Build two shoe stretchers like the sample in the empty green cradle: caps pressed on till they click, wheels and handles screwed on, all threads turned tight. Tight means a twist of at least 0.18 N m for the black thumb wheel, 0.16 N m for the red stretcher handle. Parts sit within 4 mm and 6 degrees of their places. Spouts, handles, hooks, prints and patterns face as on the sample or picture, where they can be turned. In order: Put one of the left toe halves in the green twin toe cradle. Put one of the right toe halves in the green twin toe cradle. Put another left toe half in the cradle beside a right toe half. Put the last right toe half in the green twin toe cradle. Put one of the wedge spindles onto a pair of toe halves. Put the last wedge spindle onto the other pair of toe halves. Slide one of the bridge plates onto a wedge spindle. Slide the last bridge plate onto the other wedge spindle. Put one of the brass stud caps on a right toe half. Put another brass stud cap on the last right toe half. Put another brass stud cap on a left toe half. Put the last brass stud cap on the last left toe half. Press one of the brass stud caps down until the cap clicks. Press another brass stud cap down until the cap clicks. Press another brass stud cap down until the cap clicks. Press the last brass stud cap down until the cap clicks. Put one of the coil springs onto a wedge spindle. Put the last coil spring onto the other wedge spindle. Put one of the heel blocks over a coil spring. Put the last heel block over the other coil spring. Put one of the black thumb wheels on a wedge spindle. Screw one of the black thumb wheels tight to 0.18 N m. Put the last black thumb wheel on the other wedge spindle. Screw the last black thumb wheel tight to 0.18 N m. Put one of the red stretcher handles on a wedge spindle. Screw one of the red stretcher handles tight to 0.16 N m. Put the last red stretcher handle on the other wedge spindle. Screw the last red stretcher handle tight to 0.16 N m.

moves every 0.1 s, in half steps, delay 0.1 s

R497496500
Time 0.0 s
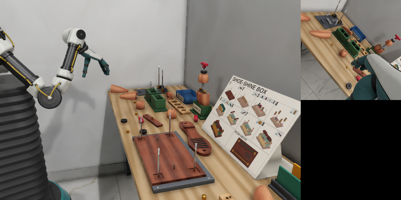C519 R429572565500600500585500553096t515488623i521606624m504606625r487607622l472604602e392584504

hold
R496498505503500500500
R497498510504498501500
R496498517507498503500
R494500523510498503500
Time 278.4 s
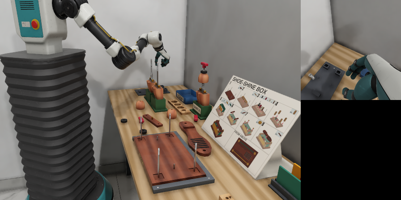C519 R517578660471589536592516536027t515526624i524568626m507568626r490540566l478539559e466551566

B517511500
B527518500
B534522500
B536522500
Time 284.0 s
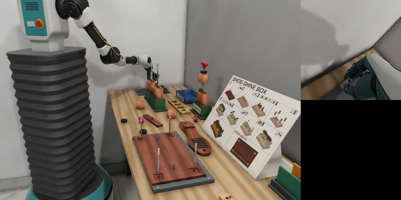C519 R502621703488598512572500570008t515533625i525556626m507557626r490540566l478539559e440557619

Rt501508497i499498498m499497498r500500497l501500498
Rt501508498i499500499m500498499
Rt501506499r500500497l501500497
R497486500t501505499i499497499r500500497
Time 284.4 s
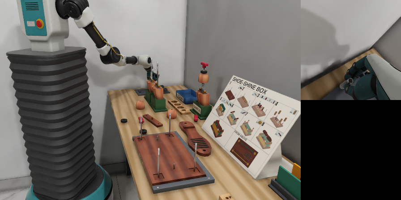C519 R502621703488598512572500570007t515535624i524557625m506557625r490540563l479539557e440557619

R498476499l500501498
R498462499
R497454498r500501498l500501499
R497458500
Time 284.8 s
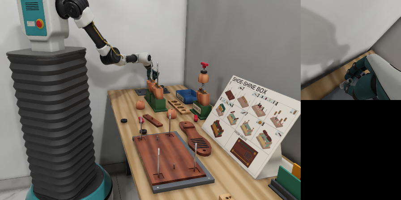C519 R502615703488598512572500570007t515535624i524557625m507557625r490541561l479540555e441557617

R498470499l500500499
R498482499
hold
hold
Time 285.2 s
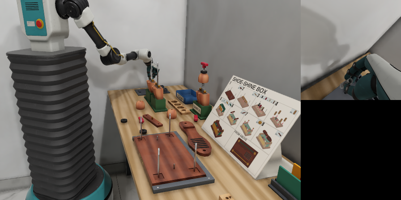C519 R502611703488598512572500570007t515535624i524557625m507557625r490541560l478540554e441558617

hold
R501488496502498501500
R506474492502496504500
R516454487505492507500
R522436482508490512500
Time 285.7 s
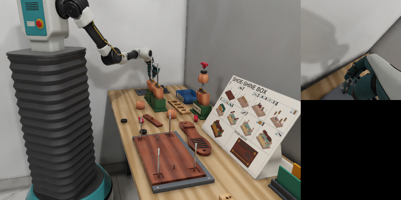C519 R503607702485598514569501572007t515535624i524557625m507557625r490541560l478540554e444557614

R531416474510488516500
R535406472509486517500t501506498i499496499r500501499
R533410475509486517500m500497499l500501499
R526424480509488515500t501507498
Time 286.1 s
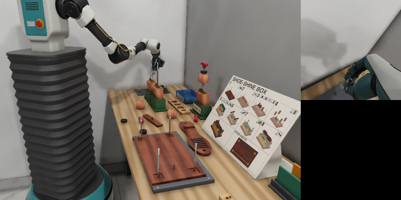C519 R510589697472594518562503578007t515535624i524557626m507557625r490542559l478540554e458550607

R517446485505492509500r499500499
R509464489503494505500l500500499
R501482496
hold
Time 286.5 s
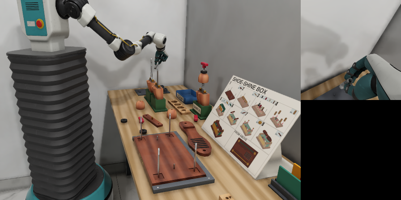C519 R513581695466592520558504581006t515535624i524557626m507557625r490542558l478541553e463546604

hold
R497496498
hold
hold
R498496499 B496498497
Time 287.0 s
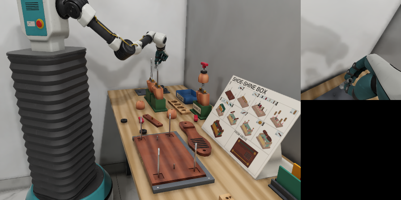C519 R513581695466592520558504581006t515535624i524557626m507557625r489542558l478541552e463546604

B488494493
R498494496502500501500 B479490488
B472487483
B466484479
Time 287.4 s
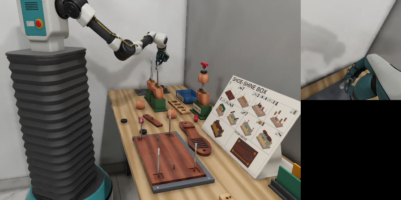C519 R516581685466592520560505580006t515535624i524557626m507557625r489542558l478541552e465546591

R497496495 B460482476
B457480474
B456480473
B457480473
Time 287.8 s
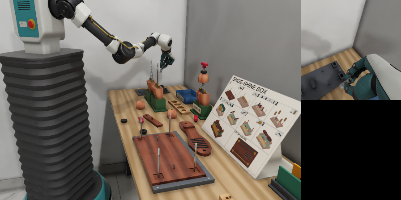C519 R523581652468592523566504575006t515535624i524557626m507557625r489542558l478541552e465546564

B460482475
B464483478
R496496505 B469485481
B476489485
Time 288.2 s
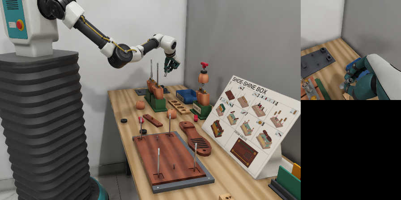C519 R528581622470592526571504570006t515535624i524557626m507557625r489542558l478541552e463546540

B484493490
B492496495
hold
hold
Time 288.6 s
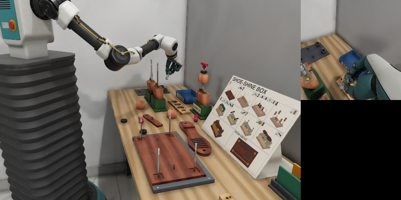C519 R529581611470592527573504568006t515535624i524557626m507557625r489542558l478541552e462546533

hold
hold
hold
hold
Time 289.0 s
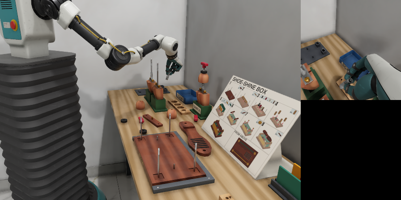C519 R529581612470592526573504568006t515535624i524557626m507557625r489542558l478541552e463546533

hold
hold
hold
hold
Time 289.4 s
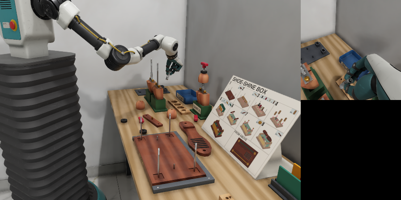C519 R529581611470592526573504568006t515535624i524557626m507557625r489542558l478541552e463546533

R494486498
R491474498500500497500
R484456498497500495500
R478436498495502493500
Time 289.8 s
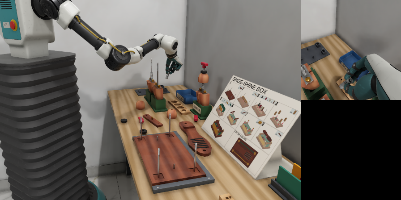C519 R528578611471592526573504568006t515535624i524557626m507557625r489542558l478541552e463546531

R473416499496500489500
R466404498494500485500
R459402490491498483500
R454406484488496480500
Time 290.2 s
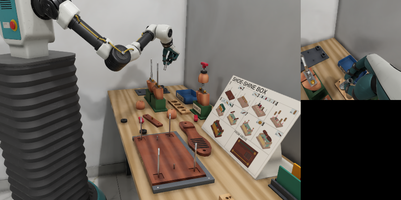C519 R523561611480595522574500567006t515535624i524557626m507557625r489542558l478541552e464545528

R452426480487496482500
R453448478485496483500
R461472482487496487500
R472488488489498491500
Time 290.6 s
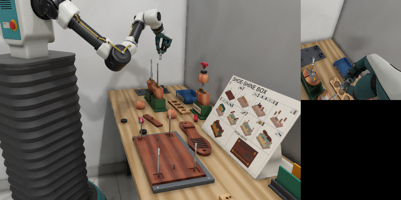C519 R515548606492599514572496569006t515535624i524557626m507557625r489542558l478541552e463545527

hold
hold
R497498500
hold
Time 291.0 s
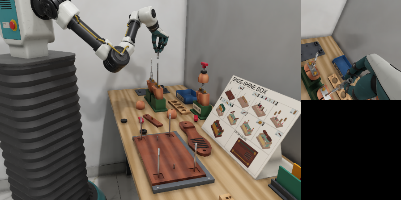C519 R512547605496600509571497570006t515535624i524557626m507557625r489542558l478541552e462547528

Rt500508498i499495498m499496498r500501499
R496504502t501512496i499493497m499493497
R496514502t501513496i499492497r500501499l501501499
R496522502t502513496r500501499
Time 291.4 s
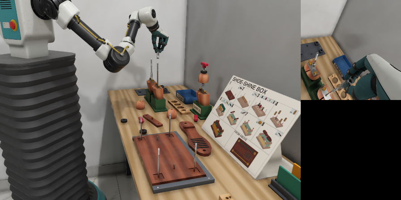C519 R512548605496599509571497570005t514536624i524556625m506556625r490542557l478541552e461548528

R496528502
R497534500r500500499l500500499
R499536502499500502500
R499542502
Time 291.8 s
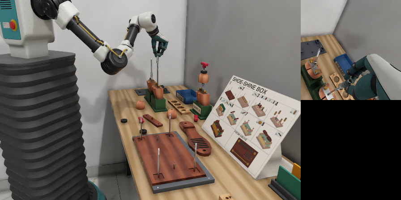C519 R512555605495600509571497570005t514536624i525556625m506556625r490543556l478542551e458550526

R499546502496500502500
R499538502
R499524502
R496510499502500497500
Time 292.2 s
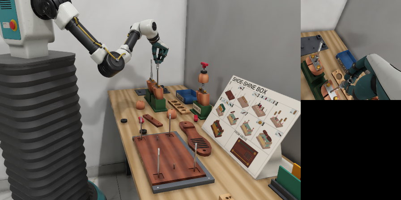C519 R512564605494600507571500570005t514536624i525556625m506556625r490543556l478542551e456553527

R494502495507500495500
R492500494508500493500
R494502495507500491500
R493502497507500491500
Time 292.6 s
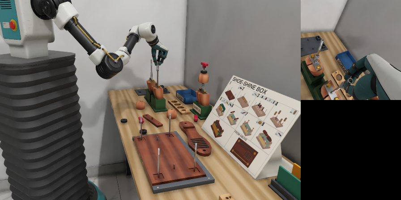C519 R511565604498599511571494570005t515536624i525556625m506556625r490543556l478542551e454554521

R494504498507500495500
R497506500500500500500
R500510503495500503500
hold
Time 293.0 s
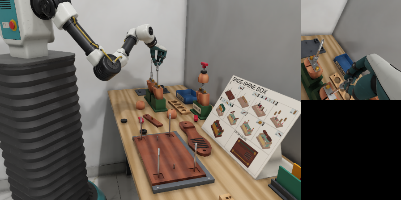C519 R511566604501599514571490570004t515536624i525556625m506556625r490543556l478542551e453554520

R500506503498500503500
hold
hold
R498500503494500498500
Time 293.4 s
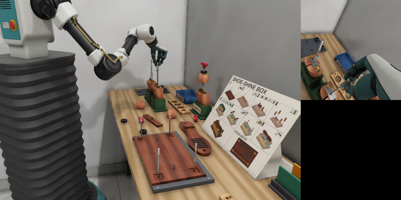C519 R511566604500599513571491570004t515536624i525556625m506556625r490543556l478542551e454554521

R496494505490500497500
R497496507490500497500
R498500506493500499500
R499500502500498503500
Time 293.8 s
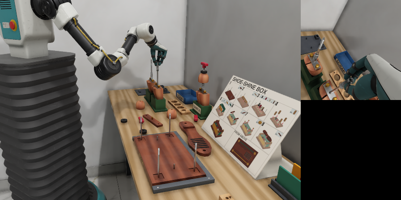C519 R511566605501600507571494570004t515536624i525556625m506556625r490543556l478542551e452556527

R501498496508500506500
R503500493510500510500
R502500494510500510500
R501500496510500510500
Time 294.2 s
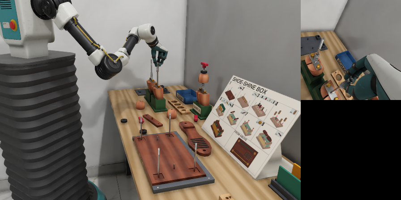C519 R512567604496599511571495570004t515536624i525556625m506556625r490543556l478542551e455553521

R500500497509500507500
R498502499502500501500t502513496i497492497m500495498
R495504503494500495500
hold
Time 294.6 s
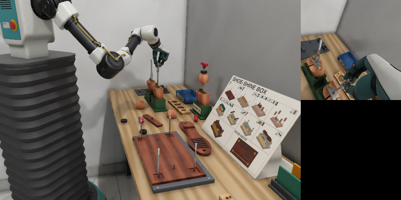C519 R512568604492599515571495570005t515536624i525556625m506556625r490543556l478542551e456552518

hold
hold
hold
R498506499503500502500t502510496i498493497m500496498
